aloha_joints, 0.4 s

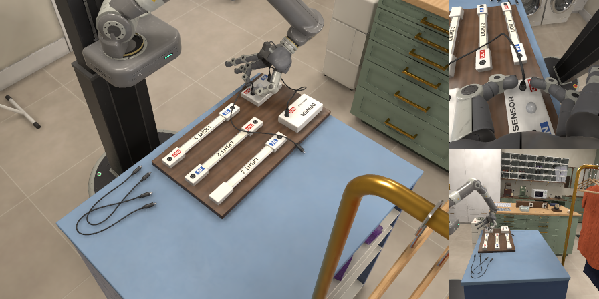R joints -41 50 8 91 -64 111 -139, 423 222 928, -18 -79 -59, -97 24 -2, 21, tips 0 -23 158, 30 123 159, 0 21 160, -30 123 158. Torso joints 768. Base. Camera 1171 -621 1988, -46 43 -77, 72 70 -3
[-0.720, 0.881, 0.135, 1.580, -1.122, 1.933, -2.432, 0.14, 0.000, -0.023, 0.158, 0.030, 0.123, 0.159, 0.000, 0.021, 0.160, -0.030, 0.123, 0.158, 0.768, 0.000, 0.000, 0.000]

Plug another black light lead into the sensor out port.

[-0.734, 0.878, 0.129, 1.553, -1.134, 1.974, -2.462, 0.14, 0.000, -0.024, 0.158, 0.030, 0.125, 0.157, 0.000, 0.022, 0.160, -0.030, 0.128, 0.153, 0.768, 0.000, 0.000, 0.000]
